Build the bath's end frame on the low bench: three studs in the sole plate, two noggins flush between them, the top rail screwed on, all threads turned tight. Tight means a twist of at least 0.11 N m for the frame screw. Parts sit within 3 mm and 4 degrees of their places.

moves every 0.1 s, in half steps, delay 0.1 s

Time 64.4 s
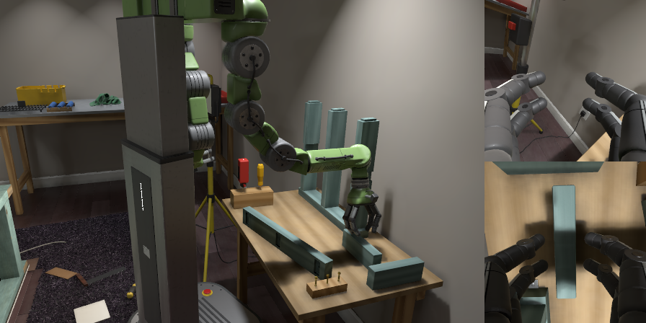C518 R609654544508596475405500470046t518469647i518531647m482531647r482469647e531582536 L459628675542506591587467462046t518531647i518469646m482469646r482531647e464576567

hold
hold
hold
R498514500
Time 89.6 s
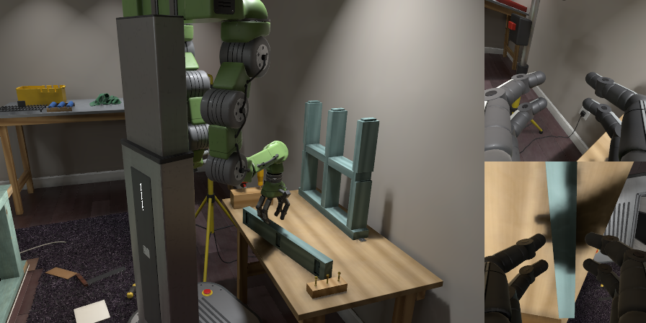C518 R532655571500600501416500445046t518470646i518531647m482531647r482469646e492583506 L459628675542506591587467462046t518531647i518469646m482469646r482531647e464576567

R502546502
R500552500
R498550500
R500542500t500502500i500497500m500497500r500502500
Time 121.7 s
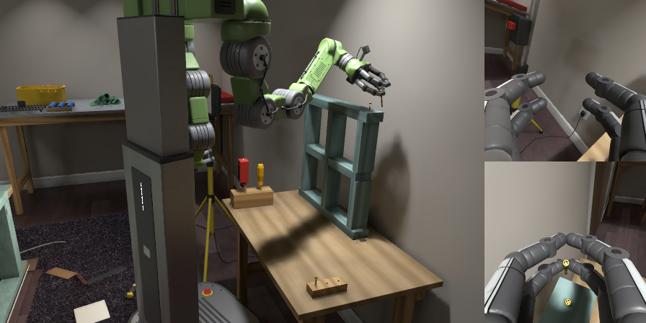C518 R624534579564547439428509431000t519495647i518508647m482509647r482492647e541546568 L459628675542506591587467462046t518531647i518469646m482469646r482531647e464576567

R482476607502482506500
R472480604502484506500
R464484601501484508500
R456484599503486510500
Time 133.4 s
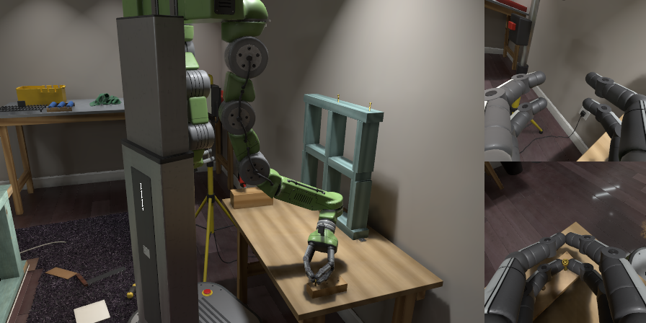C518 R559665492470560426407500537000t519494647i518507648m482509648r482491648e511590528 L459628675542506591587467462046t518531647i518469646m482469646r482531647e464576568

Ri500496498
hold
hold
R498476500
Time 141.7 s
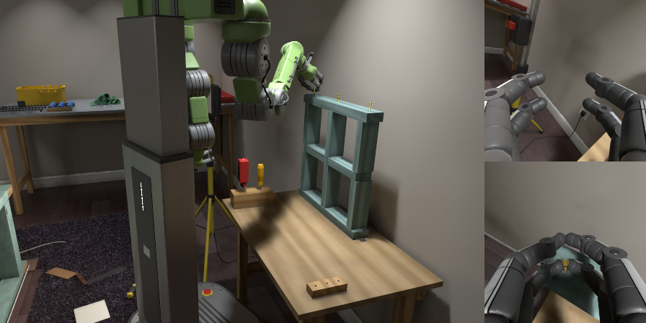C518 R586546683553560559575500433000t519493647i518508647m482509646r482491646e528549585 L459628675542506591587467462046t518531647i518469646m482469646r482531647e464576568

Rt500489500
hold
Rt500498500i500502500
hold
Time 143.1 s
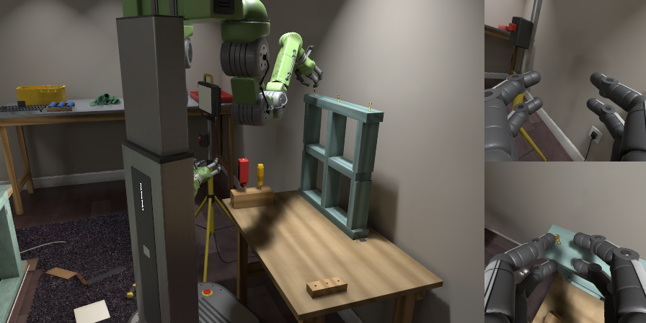C518 R579541667548564560572510432020t519481647i518518647m482518646r482482646e526553576 L466641683531484594590474466058t518537647i518463646m482463646r482537647e435588583

R483528438501506516500 L532468501498478504500
R483532436501508516500 L531450492494476504500
R483536432501508516500 L531440486490476503500
R484546421498510520500 L536424479484474505500
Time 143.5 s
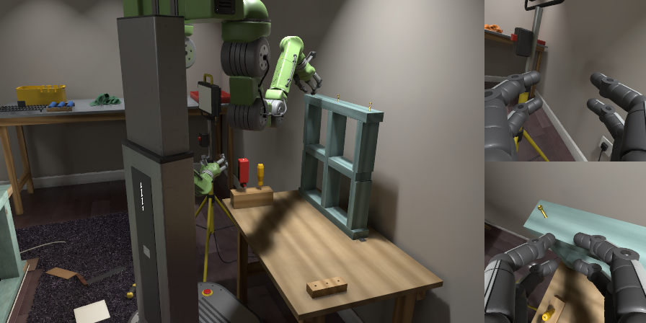C518 R575547654543568559568519429020t519481647i518518647m482518646r482482646e524559566 L473633683516486598595477481058t518537647i518463646m482463646r482537647e422585588

R491558411496512524500 L544414471477472506500
R499568410496512526500 L555422460473472510500
R509574410494514528500 L566434453473474512500
R515576415494516528500 L575450444473478512500
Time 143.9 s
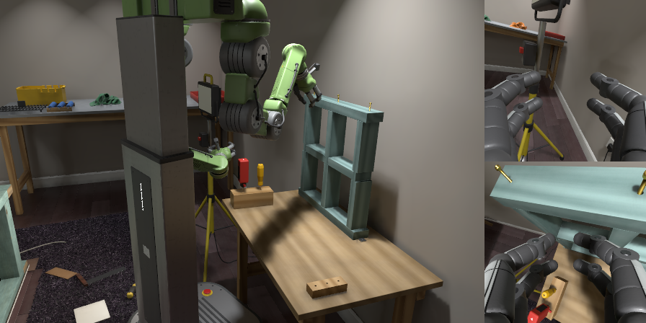C518 R573558638537575555559527424020t519481647i518518647m482518646r482482646e522565556 L481619678499501600598480501058t518537647i518463646m482463646r482537647e417582596

R517578417494516526500 L579466434471480512500
R515578417492516525500 L574492424471480512500
R513578417492518525500 L564516421471480510500
R510576419492518523500 L550540428473482510500
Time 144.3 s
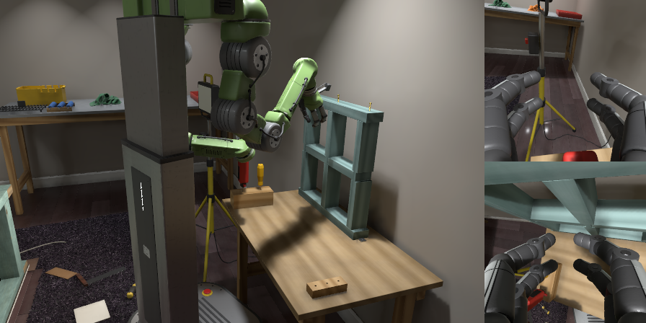C518 R576575620527583548544534417020t519481647i518518647m482518646r482482646e520571544 L497613664484521596598491518058t518537647i518463646m482463646r482537647e432583603

R508578418490520523500 L533552442479486508500
R506578420488520523500 L514550469
R506576420488520523500 L503538490496496500500
R504576422488522523500 L498520500
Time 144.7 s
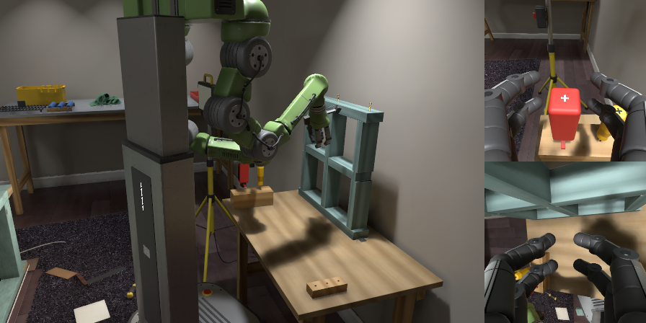C518 R578594600517591539523535409020t519481647i518518647m482518646r482482646e514575534 L505624651473533590596500528058t518537647i518463646m482463646r482537647e448583602

R506576422486522523500
R506576418486522523500
R508574420486524523500
R508572422486522523500
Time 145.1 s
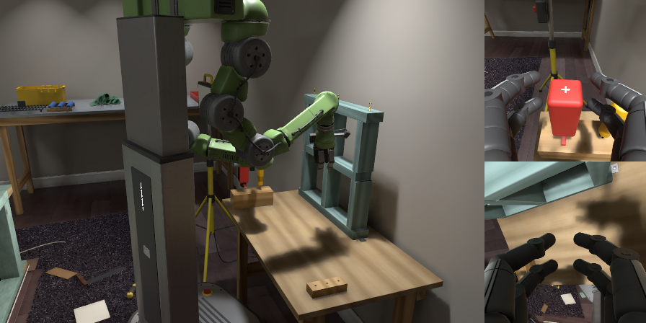C518 R580611582505596529501529404020t519481647i518518647m482518646r482482646e512577531 L505625651473534590596500529058t518537647i518463646m482463646r482537647e448584602

R506564428486520521500
R502546444489516515500
R501528462493510509500
R497514482
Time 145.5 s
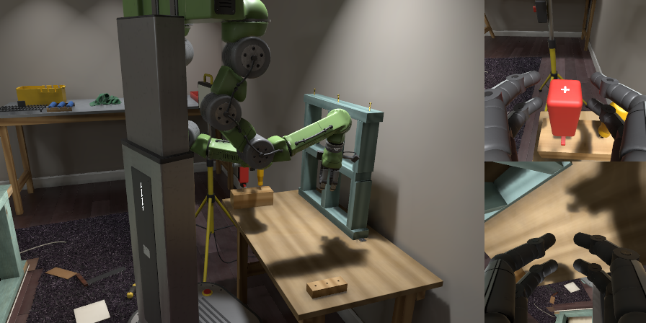C518 R581623569495598521485520403020t519481647i518518647m482518646r482482646e513578530 L505625651473534590596500529058t518537647i518463646m482463646r482537647e448584602

R496504496498502500500
R498498500
hold
L498500500
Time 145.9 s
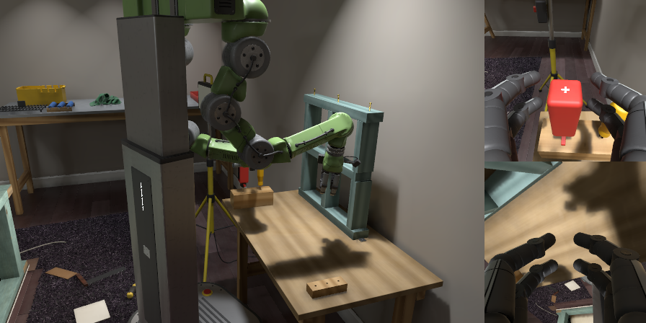C518 R581624567494598520483519403020t519481647i518518647m482518646r482482646e513578530 L505625651473534590596500529058t518537647i518463646m482463646r482537647e448584602

hold
R498500502
hold
hold
L498502500
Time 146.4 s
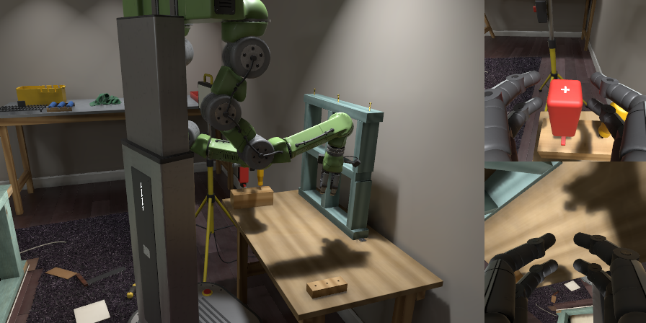C518 R581625567494598520483519403020t519481647i518518647m482518646r482482646e513578530 L505625651473534590596500529058t518537647i518463646m482463646r482537647e448584602

L496518500500502500500
L496536502500504500500
L496552502
L498564500
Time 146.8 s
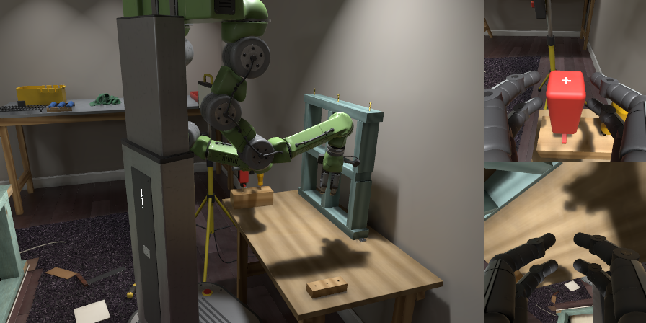C518 R581625567494598520483519403020t519481647i518518647m482518646r482482646e513578530 L504633651474534590596500527058t518537647i518463646m482463646r482537647e448585602

L498562498
L498552498t500497500i500503500m500503500r500497500
L498532500t500495500i500505500m500505500r500495500
L498514500t500495500r500495500
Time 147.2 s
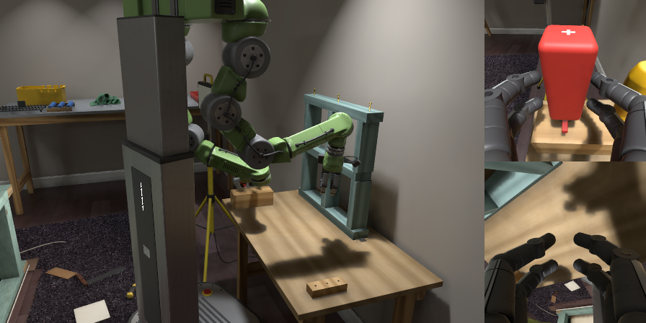C518 R581625567494598520483519403020t519481647i518518647m482518646r482482646e513578530 L504643651474533591596500527056t518536647i518464646m482464646r482536647e452587602

Lt500494500i500505500m500505500r500495500
L498500500t500494500i500505500m500505500r500495500
Lt500494500i500505500m500505500r500494500
Lt500494500i500505500m500505500r500494500
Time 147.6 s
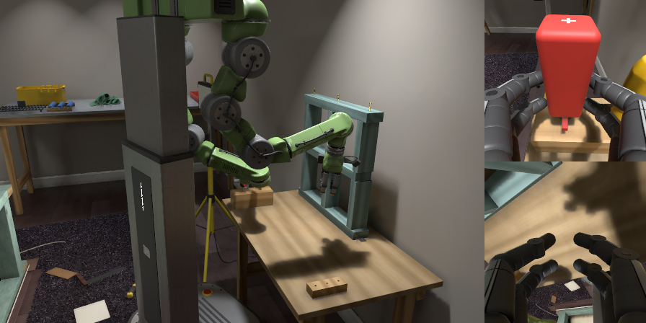C518 R581625567494598520483519403020t519481647i518518647m482518646r482482646e513578530 L504644651474534591596500527041t518528647i518471646m482471646r482529647e453587602

Lt500499500i500505500m500505500r500494500
Lt500494498i500507499m500507499r500492498
L498496500t500482494i500523493m500523493r500477492
L498478500t500472488i500537483m500536483r500463482
L498454500t500470486i500542479m500541479r500459479
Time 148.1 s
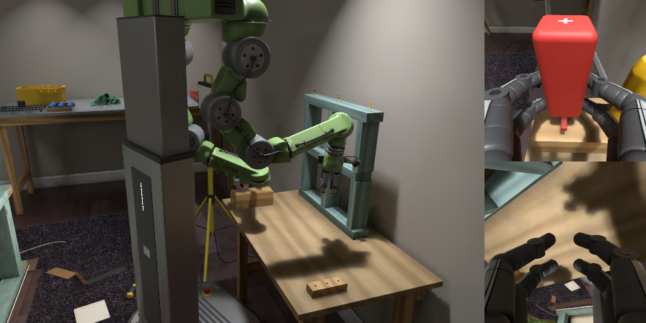C518 R581625567494598520483519403020t519481647i518518647m482518646r482482646e513578530 L504644651474534590596500527037t518526647i518472647m482473647r482526647e452587602

L498436498
L500426498t500471487m500540480
L506420496500502500500
L515418493500506500500
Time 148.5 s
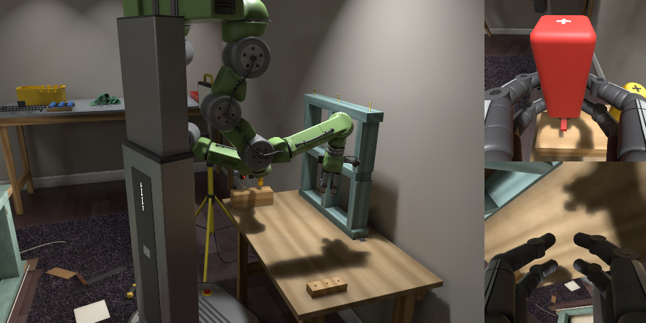C518 R581625568494598520483519403020t519481647i518518647m482518646r482482646e513578530 L504632651475535590596500527035t518524646i518473646m482474646r482525646e448585602

L535420483500514500500
L554420474500524502500
L565422467500528502500
L567426463500530500500
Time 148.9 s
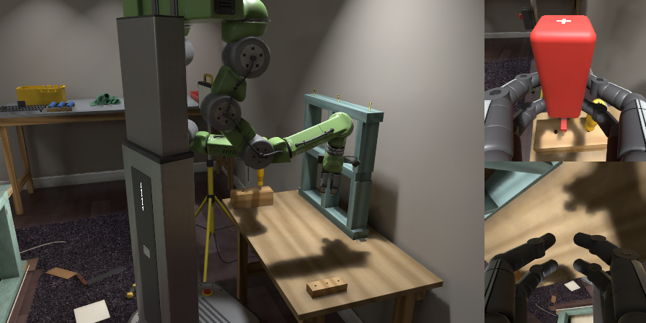C518 R581625568494598520483519403020t519481647i518518647m482518646r482482646e513578530 L514613647487536593599501513035t518524646i518473646m482474646r482525646e447581602

L567426463500532500500
L565426463500532500500
L565424461498530500500
L565424461498530500500
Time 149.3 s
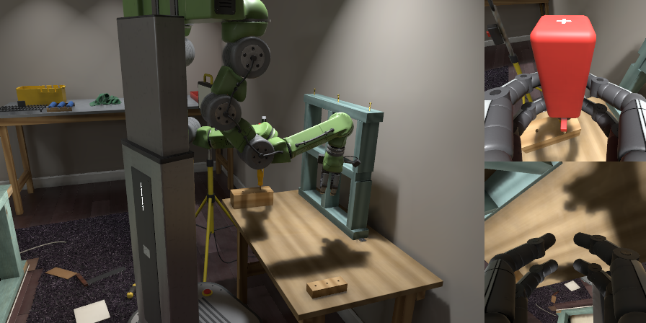C518 R581625567494598520483519403020t519481647i518518647m482518646r482482646e513578530 L527599640506536593600501493035t518524646i518473646m482474646r482525646e449580601

L565424461498532500500
L563424463498532500500
L563422461498532500500
L561424461498532500500
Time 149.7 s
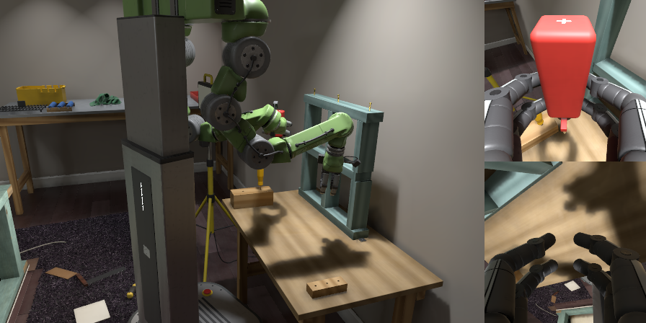C518 R581625567494598520483519403020t519481647i518518647m482518646r482482646e513578530 L544581630529538588595502468035t518524646i518473646m482474646r482525646e456576598

L561424461498532500500
L561422459500532498500
L559422459500532498500
L559422459498532500500
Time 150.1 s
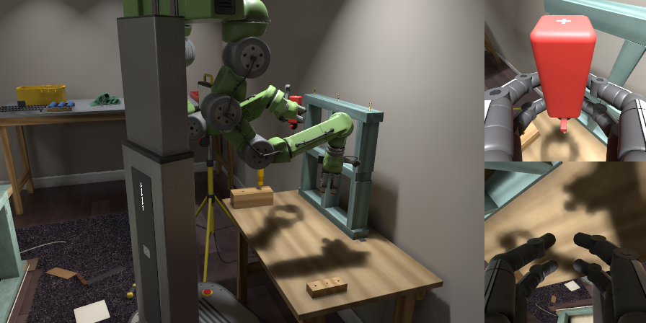C518 R581625567494598520483519403020t519481647i518518647m482518646r482482646e513578530 L557567623546539580586501449035t518524646i518473646m482474646r482525646e461573596

L559422459498534500500
L557422460500534498500
L557422460500534498500
L557422460498534498500
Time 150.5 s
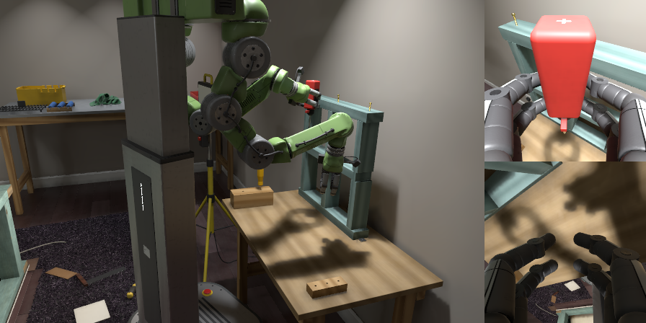C518 R581625567494598520483519403020t519481647i518518647m482518646r482482646e513578530 L573549612566539564569501428035t518524646i518473646m482474646r482525646e472566593

L559422461498536498500
L559420461500536498500
L559422461500536498500
L559422461500536496500
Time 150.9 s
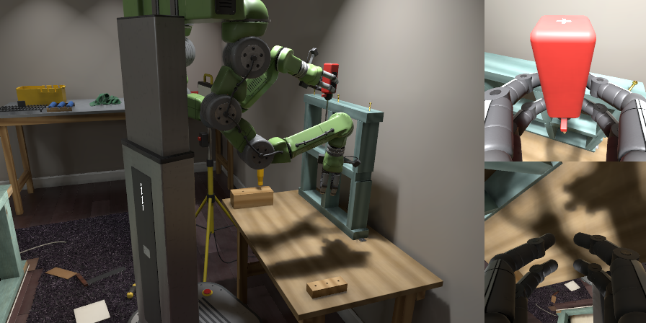C518 R581625567494598520483519403020t519481647i518518647m482518646r482482646e513578530 L585534604579539548552501414035t518524646i518473646m482474646r482525646e480560591

L561424463500536496500
L563426461500538496500
L565430461500540496500
L565434461500540496500
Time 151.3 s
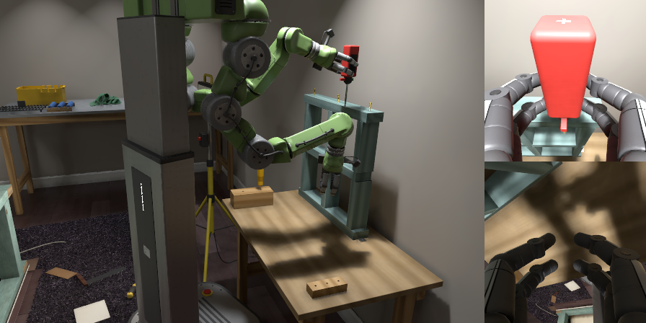C518 R581625567494598520483519403020t519481647i518518647m482518646r482482646e513578530 L601516593590537522524501403035t518524646i518473646m482474646r482525646e494547592

L563446465500536496500
L555462470498532496500
L531496482498522496500t500472488r500461481
L510520495
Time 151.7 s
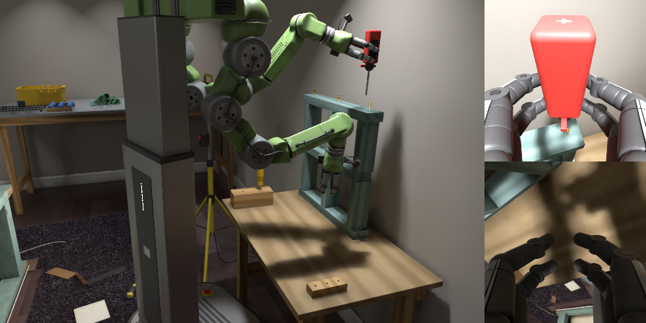C518 R581625567494598520483519403020t519481647i518518647m482518646r482482646e513578530 L614507586594535502501501400035t518524646i518473646m482474646r482525646e501539593

L498522500498504500500
L496504500
L496498500
R498498500
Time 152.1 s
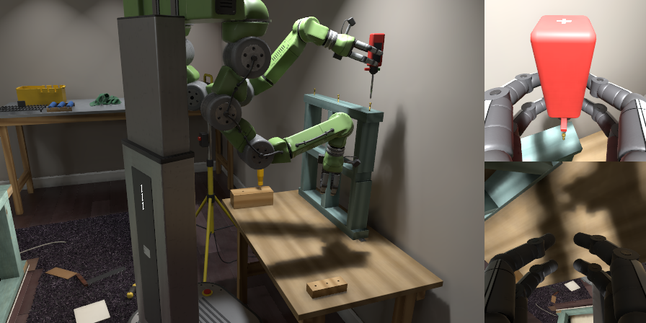C518 R581625567494598520483519403020t519481647i518518647m482518646r482482646e513578530 L616510585594534497496500400035t518524646i518473646m482474646r482525646e501541595

hold
L498506500504500498500
L498514498506500498500
L498516498
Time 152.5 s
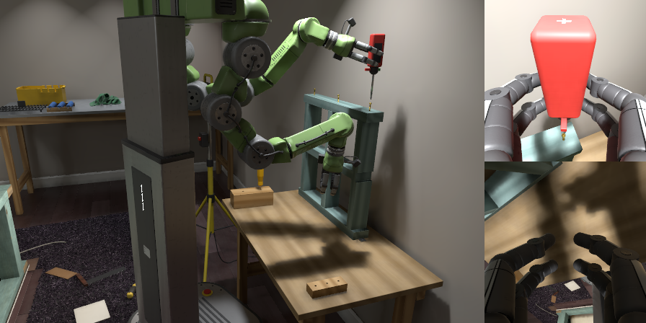C518 R581625567494598520483519403020t519481647i518518647m482518646r482482646e513578530 L616511585594534497496501400035t518524646i518473646m482474646r482525646e501542594

L496510500
L496506500
L496502500500500500500
hold
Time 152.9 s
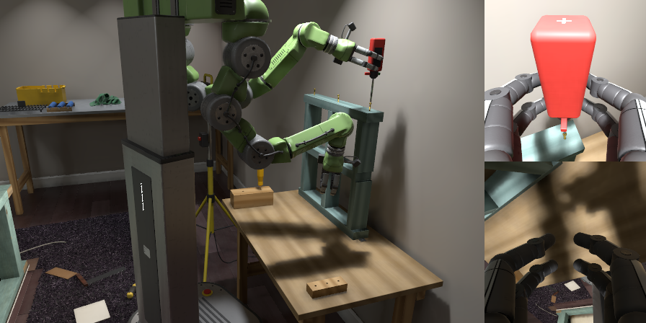C518 R581625567494598520483519403020t519481647i518518647m482518646r482482646e513578530 L616514584594534498496503400035t518524646i518473646m482474646r482525646e500544594

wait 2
L498506500
L496516500
L496524500
L498530500
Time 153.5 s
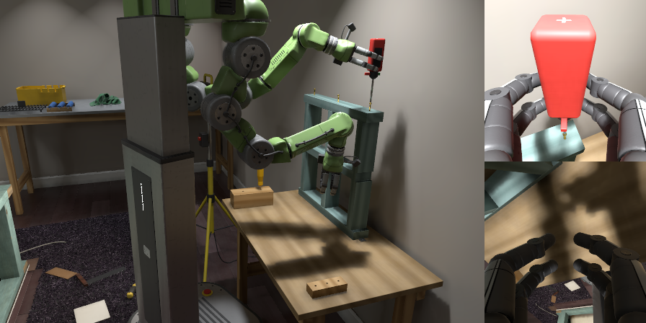C518 R581624567494598520483519403020t519481647i518518647m482518646r482482646e513578530 L616514584594533498497503400035t519524646i518473646m482474646r482525646e499545594

L502532500
L504534500
L506534500
hold
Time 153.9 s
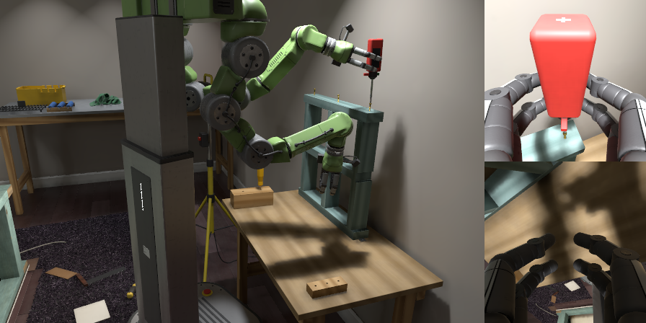C518 R580624567495598520483519403020t519481647i518518647m482518646r482482646e513578530 L615515584595531498497503400035t519524646i518473646m482474646r482525646e499546594

hold
hold
hold
hold
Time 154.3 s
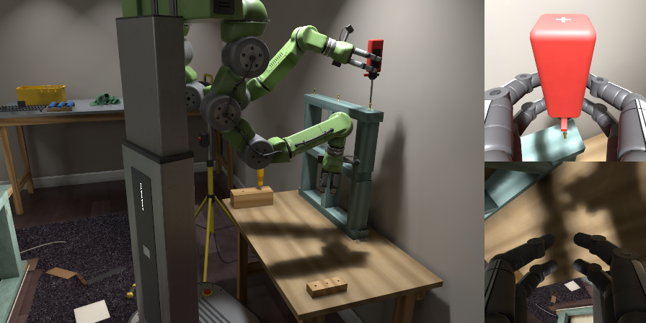C518 R580624567495598520483519403020t519481647i518518647m482518646r482482646e513578530 L615515584595532498497503400035t519524646i518473646m482474646r482525646e499546594

hold
L502528500
L502528500
hold
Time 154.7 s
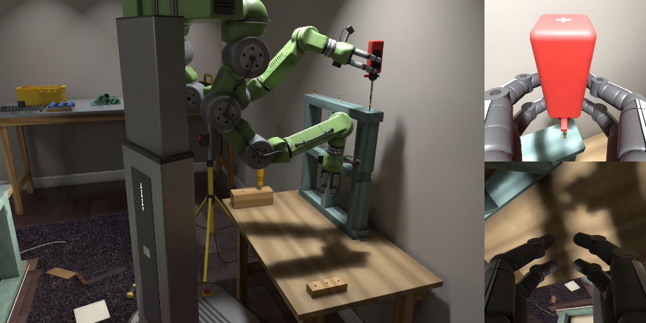C518 R581624567494598520483519403020t519481647i518518647m482518646r482482646e513578530 L615516584595532498497503400035t519524646i518473646m482474646r482525646e499546595

L504528500
hold
L502528500
hold
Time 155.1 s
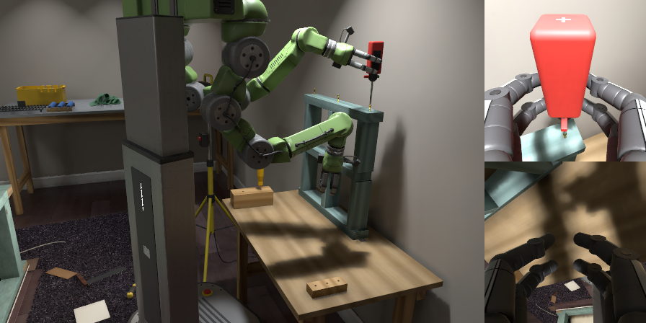C518 R581624567494598520483519403020t519481647i518518647m482518646r482482646e513578530 L616517584595532498497503400035t519524646i518473646m482474646r482525646e499547595

L502528500
hold
L502526500
L502528500
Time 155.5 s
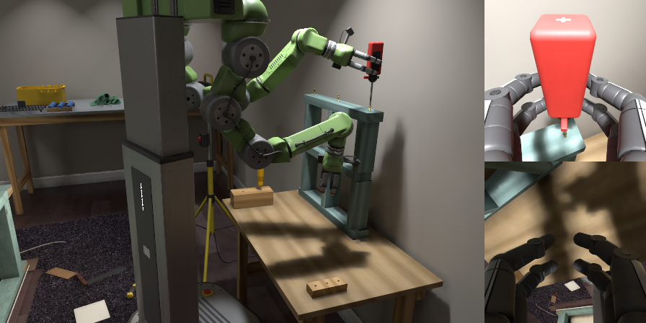C518 R581624567494598520483519403020t519481647i518518647m482518646r482482646e513578530 L616517584595532498497503400035t519524646i518473646m482474646r482525646e498547595

hold
L502526498
L502528500
hold
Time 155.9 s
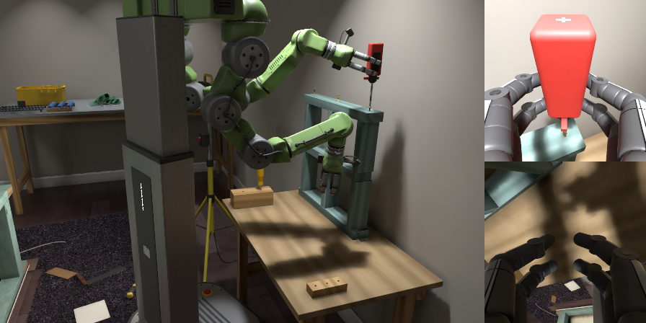C518 R581624567494598520483519403020t519481647i518518647m482518646r482482646e513578530 L615518584595532498497503400035t519524646i518473646m482474646r482525646e498547595

L502526500
L502526500
L502528500
hold
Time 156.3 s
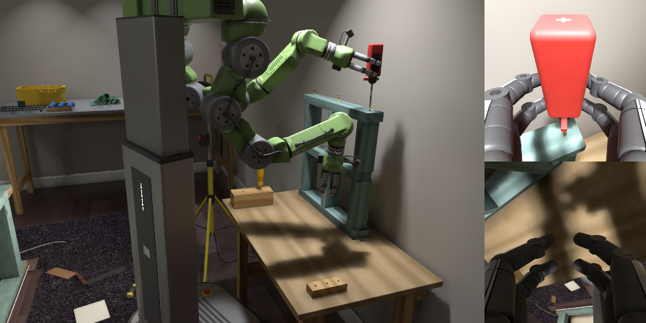C518 R581624567494598520483519403020t519481647i518518647m482518646r482482646e513578530 L615519584595532498497503400035t519524646i518473646m482474646r482525646e498548595

L502526500
L502526500
L502526500
L502528500
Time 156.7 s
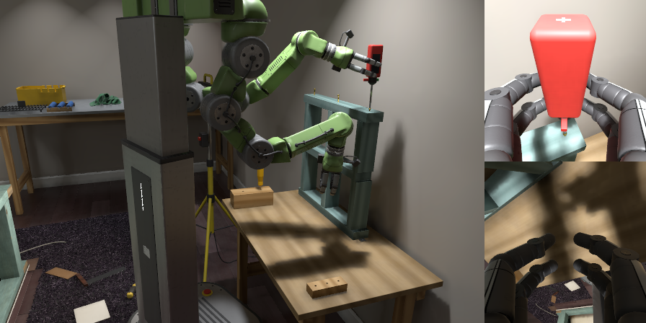C518 R581624567494598520483519403020t519481647i518518647m482518646r482482646e513578530 L615520584595532498497503400035t519524646i518473646m482474646r482525646e498548595

hold
L502528500
hold
L502528498
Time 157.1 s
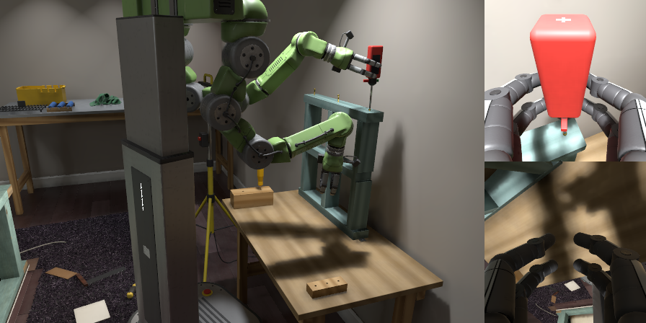C518 R581624567494598520483519403020t519481647i518518647m482518646r482482646e513578530 L615520584595532498497503400035t519524646i518473646m482474646r482525646e498549595

hold
L502528500
hold
L502526500
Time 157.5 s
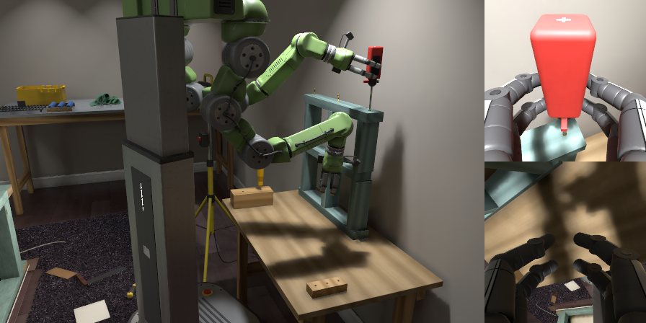C518 R581624567494598520483519403020t519481647i518518647m482518646r482482646e513578530 L616521584595532498497503400035t519524646i518473646m482474646r482525646e497549595

Lt500471487i500540481m500539482r500460480
Li500539482m500537483r500458478
hold
L502522496502500506500
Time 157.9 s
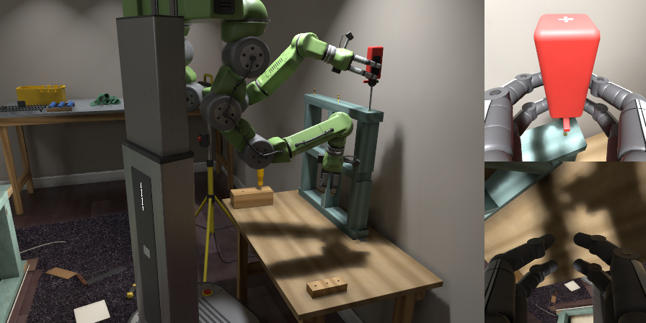C518 R581624567494598520483519403020t519481647i518518647m482518646r482482646e513578530 L616521585595532499498502400035t519525646i518474645m482475645r482527647e497549594

L502518496502492506500
L502512494502490504500
L500504496502492502500
L500494500500494502500
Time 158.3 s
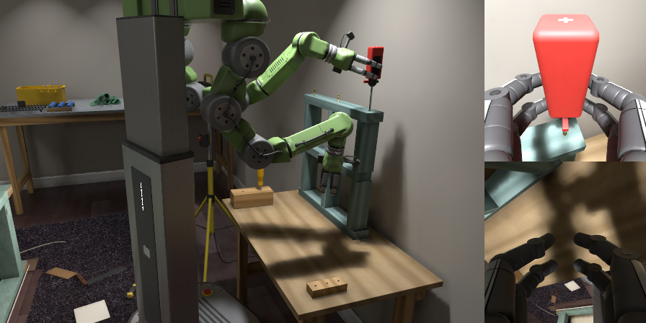C518 R581624567494598520483519403020t519481647i518518647m482518646r482482646e513578530 L616521584594533505504503400035t519525646i518474645m482475645r482526646e498548592

L498484502
L496480502
hold
hold
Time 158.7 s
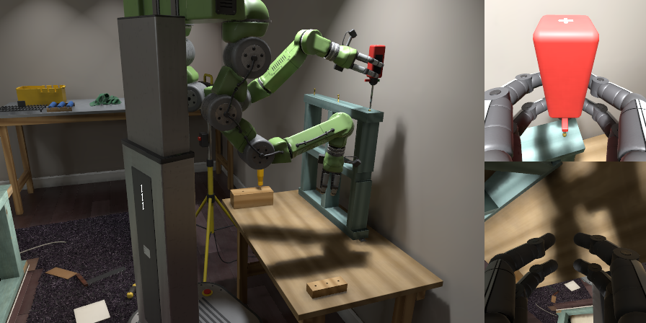C518 R581625567494598520483519403020t519481647i518518647m482518646r482482646e513578530 L617519584594534507506502400035t519525646i518474646m482475645r482526646e499546592

L494496500
hold
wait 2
L494496502
hold
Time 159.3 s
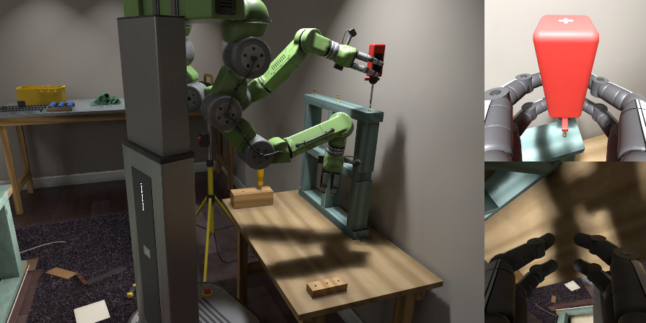C518 R581625567494598520483519403020t519481647i518518647m482518646r482482646e513578530 L616519584594534507506502400035t519525646i518474646m482475645r482526646e499546592

hold
hold
L496478504
L493460511
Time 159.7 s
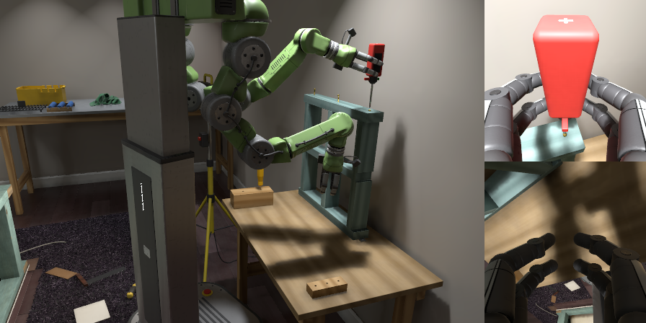C518 R581625567494598520483519403020t519481647i518518647m482518646r482482646e513578530 L616517584594534507506502400035t519525646i518474646m482475645r482526646e499545592

L485458541500494500500
L475466568500488500500
L469472586500486500500
L467476592500486500500
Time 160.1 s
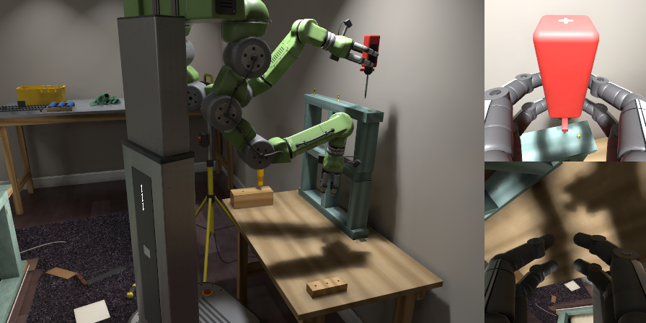C518 R581625567494598520483519403020t519481647i518518647m482518646r482482646e513578530 L613510595593534512512503401035t519525646i518474646m482475645r482526646e500543594

L467480592502484500500
L467480590502484500500
L465482592500484500500
L465486590500484500500
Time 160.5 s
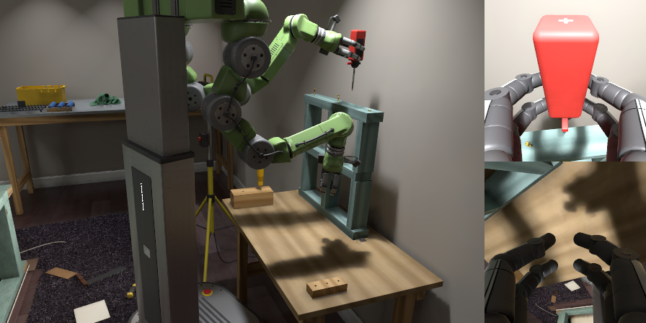C518 R581625567494598520483519403020t519481647i518518647m482518646r482482646e513578530 L607507615591535522522503403035t519525646i518474646m482475645r482526646e498543601

L467494584500486500500
L472506570500488500500
L481518543
L491524513
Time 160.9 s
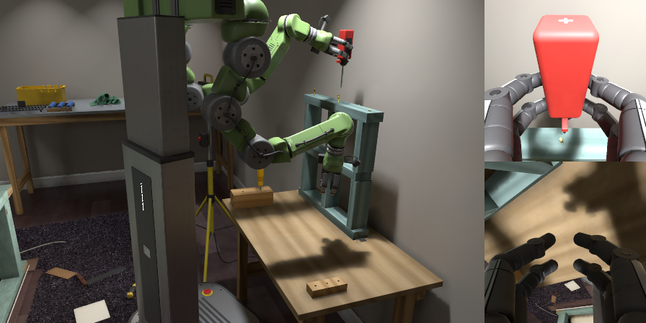C518 R581625568494598520483519403020t519481647i518518647m482518646r482482646e513578530 L601507632589535530531503405035t519525646i518474646m482474645r482526646e496544608

L496516500
hold
hold
hold
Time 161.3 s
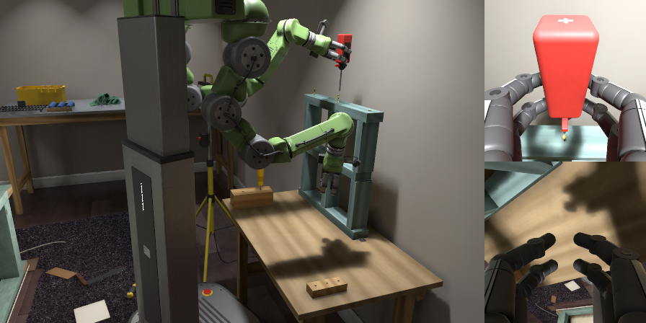C518 R581625567494598520483519403020t519481647i518518647m482518646r482482646e513578530 L601510633589535531532503405035t519525646i518474646m482474645r482526646e494546608

L492506503496500498500
L488514503494500496500t499470486i500538483m500538483
L490514501
L494510502498500498500
